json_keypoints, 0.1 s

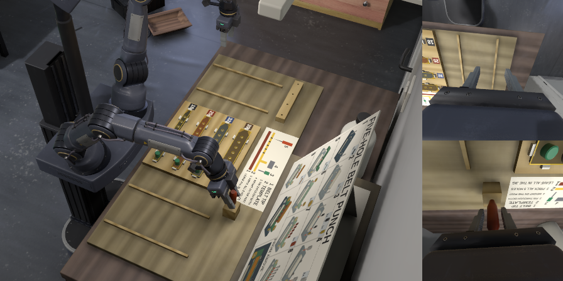R 683 -209 105, 42 4 -91, -9 100 0, 38. L 387 400 194, 0 -1 -100, 0 100 -1, 56. Base. Camera 1013 -1100 1524, -27 58 -77, 91 42 1
{"right": {"points": [632.2, -213.7, 213.5, 685.7, -237.7, 104.8, 680.3, -179.8, 104.9]}, "left": {"points": [386.8, 400.7, 313.7, 386.9, 437.8, 193.5, 386.5, 361.8, 194.0]}, "base": [0.0, 0.0, 0.000]}

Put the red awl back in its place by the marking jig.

{"right": {"points": [632.6, -213.8, 219.7, 686.1, -237.7, 111.0, 680.7, -179.9, 111.1]}, "left": {"points": [387.0, 400.7, 313.7, 387.0, 437.8, 193.4, 386.7, 361.8, 194.0]}, "base": [-0.2, 0.2, 0.000]}
